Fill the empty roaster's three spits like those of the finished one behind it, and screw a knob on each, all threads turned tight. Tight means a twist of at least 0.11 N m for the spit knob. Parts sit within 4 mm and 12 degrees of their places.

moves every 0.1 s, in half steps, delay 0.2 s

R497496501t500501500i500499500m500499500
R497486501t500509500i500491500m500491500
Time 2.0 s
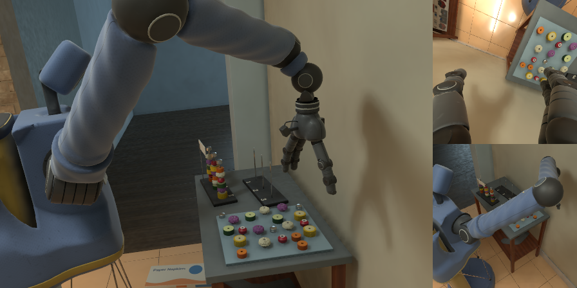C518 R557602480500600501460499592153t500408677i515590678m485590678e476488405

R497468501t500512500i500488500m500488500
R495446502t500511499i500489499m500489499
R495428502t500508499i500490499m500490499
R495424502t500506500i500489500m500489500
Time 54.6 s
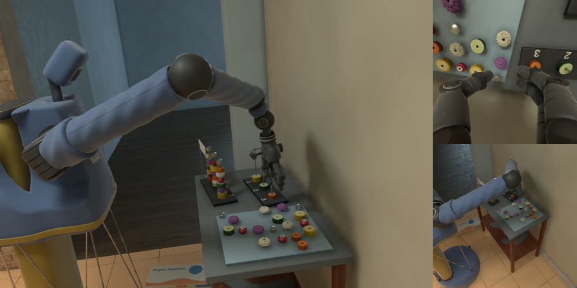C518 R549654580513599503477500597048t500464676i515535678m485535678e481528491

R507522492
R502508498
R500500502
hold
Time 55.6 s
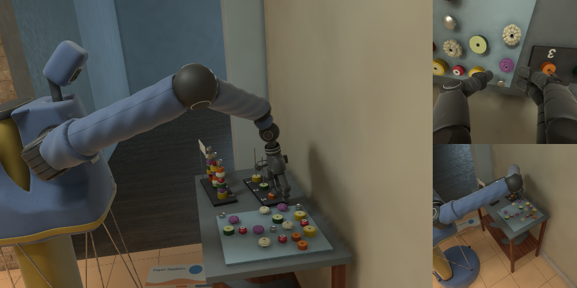C518 R552664577514599503477500597048t500464676i515535678m485535678e484536490

R496538502t500512500i500488500m500489500e510524507
R496522502t500512500i500488500
R496510502t500512500i500488500m500489500
Rt500501499i500499499m500501500
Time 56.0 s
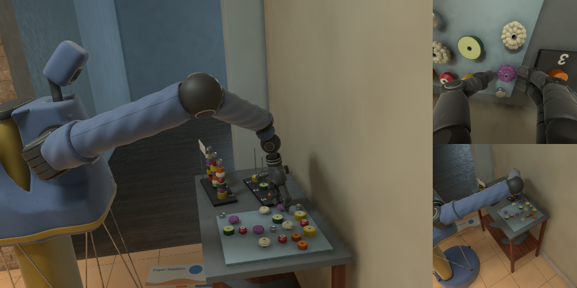C518 R552675578513599503476500597039t500469677i515530678m485531678e487541491

Rt500504497i500498498m500499499
Rt500508496i500495497m500496498
Ri500494498m500495498
Rt500508498i500493499m500494499
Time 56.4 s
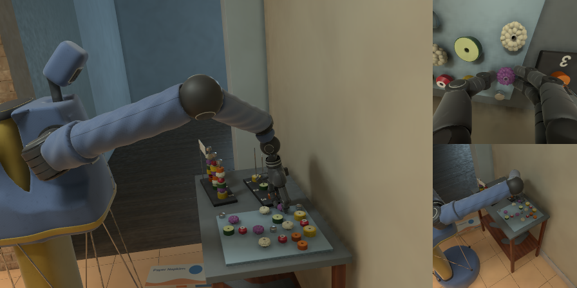C518 R552676578514599503476500597032t500473677i515527678m485527678e487542491

hold
hold
hold
R498476502
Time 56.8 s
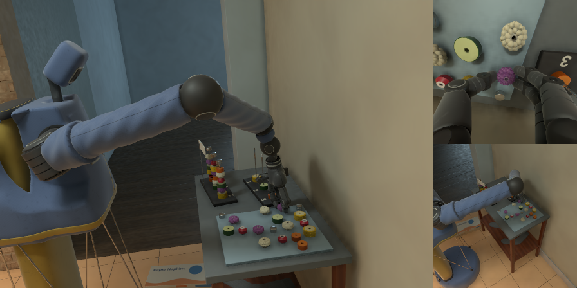C518 R552676578514599503476500597030t500474676i515526678m485527678e487542491

R498450502
R498422506
R495406510e484452505
R495396516e481444511
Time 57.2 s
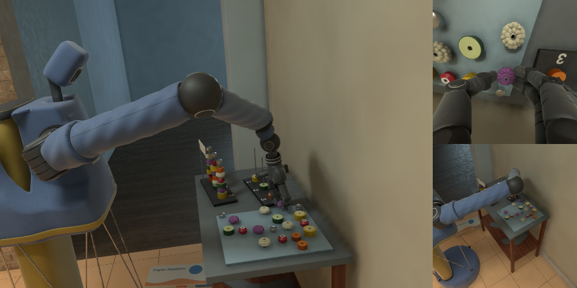C518 R552671578514599503476500597030t500474676i515526678m485527678e486540490

R494396522e481448515
R492398526e483454517
R490402531e484456523
R487410547e487458537
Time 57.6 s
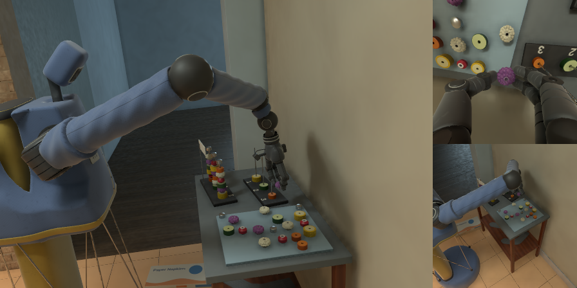C518 R551650580514599504476500597030t500474676i515526678m485527678e481527491

R484422563e493464550
R480440581e500474562
R478460593e505486571
R475482597e511498577
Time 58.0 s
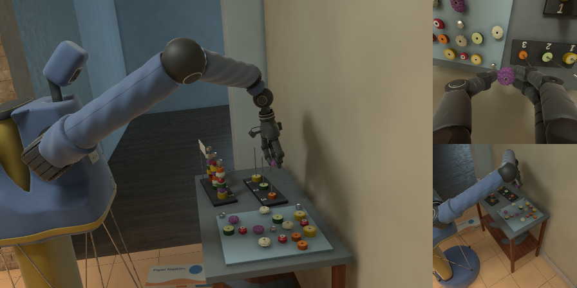C518 R549630590514599503476500597030t500474676i515526678m485527678e478517498

R475492601e511502579
R475498601e511506579
R473498602e510510581
R473498602e506510583
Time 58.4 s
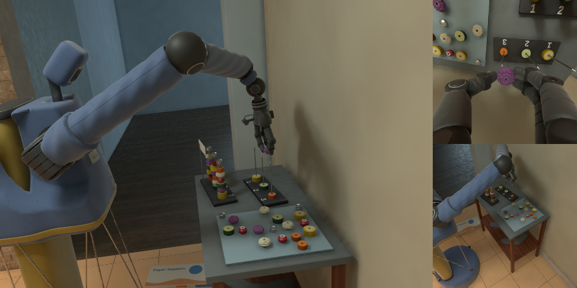C518 R544625611513599503476500597030t500474676i515526678m485527678e479514515

R473498600e502510584
R473496600e500512584
R475498597e498514582
R478504587e499516574
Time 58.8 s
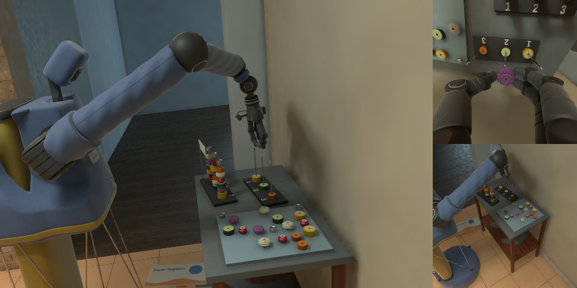C518 R538625634513599503476500597030t500474676i515526678m485527678e479515534

R481512569e502520560
R489518541e504520534
R495520516
R498510502
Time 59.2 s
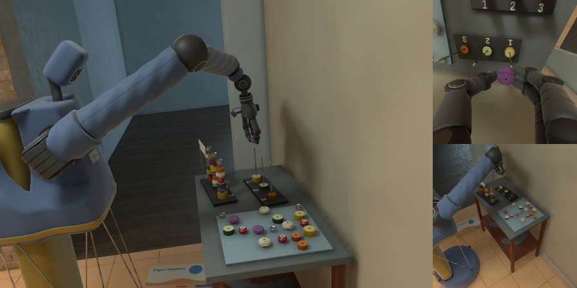C518 R534627652513599503476501597030t500474676i515526678m485527678e479517551

hold
hold
hold
R498498502
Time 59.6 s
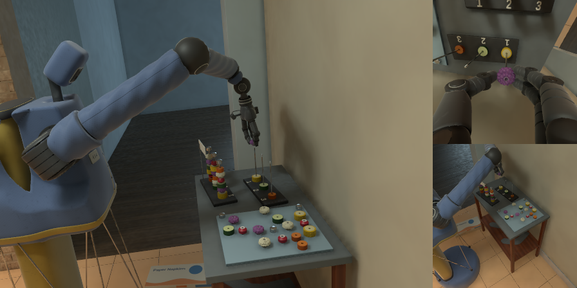C518 R534630654513599503476500597030t500474676i515526678m485527678e479519552

hold
Rt500507498m500494498
hold
R498500502
R498508502
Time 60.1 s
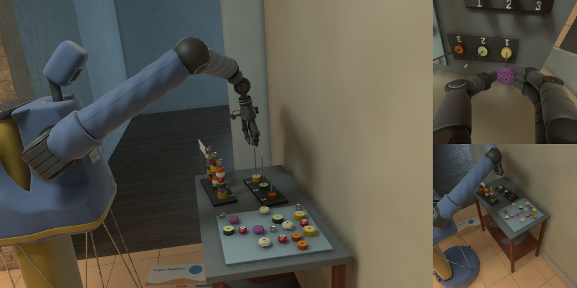C518 R533630654513599503476500597030t500474676i515526678m485527678e479519552

R498518502
R498520502
R498520502
R498528502500500498500
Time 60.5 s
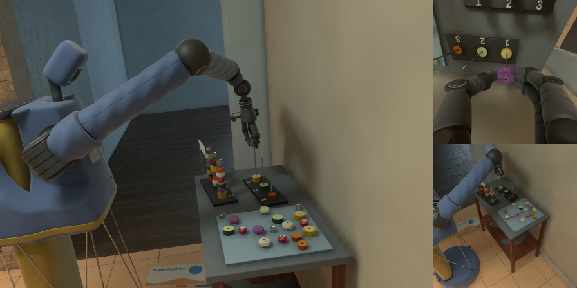C518 R534633654513599503476500597030t500474676i515526678m485526678e480520552

R498540502500500496500
R496560500503500488500
R494576500506500478500e519534485
R494584500506500476500e519536489
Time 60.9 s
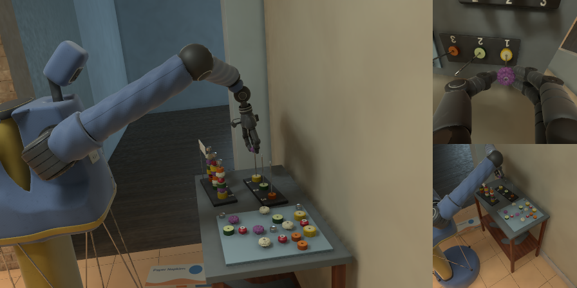C518 R534641654516599504476500597030t500474676i515526678m485526678e482524552

R494584502505498480500e518540495
R496580502503498488500
R498568500
R498548500
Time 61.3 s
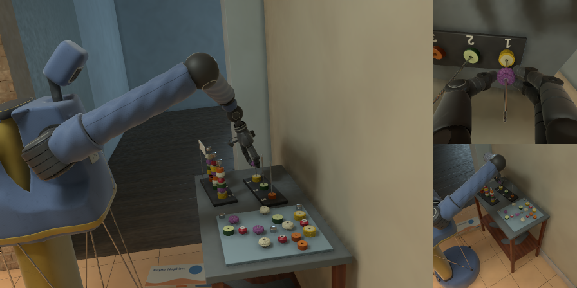C518 R533660654530595507476500597030t500474676i515526678m485526678e486532550

R500528500t500505499i500495499m500496499
R498510502t500502500i500499500m500499500
R498500502t500499500i500501500m500501500
Rt500498500i500503500m500502500
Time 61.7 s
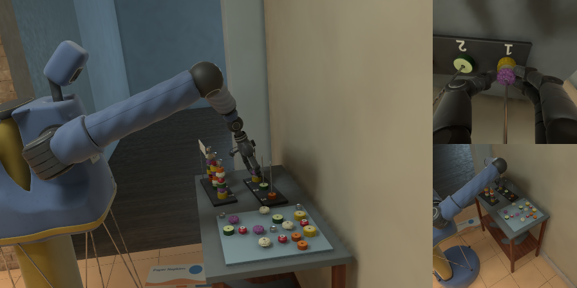C518 R533669654531595508476500597030t500474676i515526678m485526678e488539551

Rt500497500i500504500m500503500
Rt500496500i500504500m500504500
Rt500494500i500505500m500505500
Rm500503500
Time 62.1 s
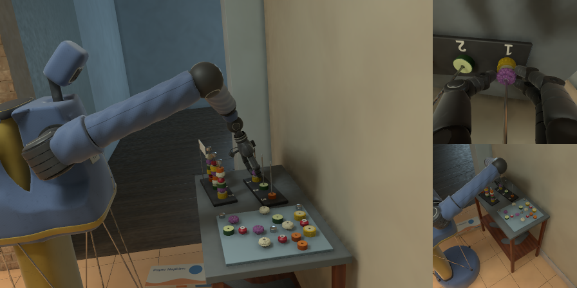C518 R533669654531595508476500597036t500471677i515529678m485529678e488539551

Rm500502500
hold
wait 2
R498474502
R496446502e490470495
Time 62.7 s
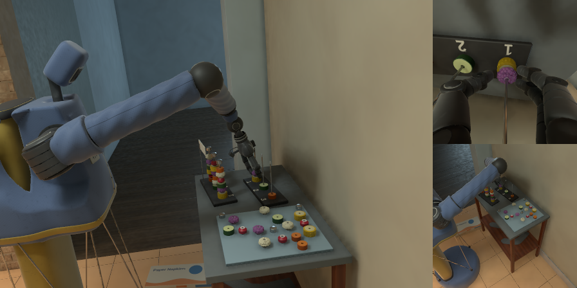C518 R533669654531595508476500597046t500465677i515533679m485533678e488539551

R492418499500500504500e484454493
R488402499497500510500e480452493
R486394499497502516500e478452496
R482394497495502518500t500499500i500501500m500501500
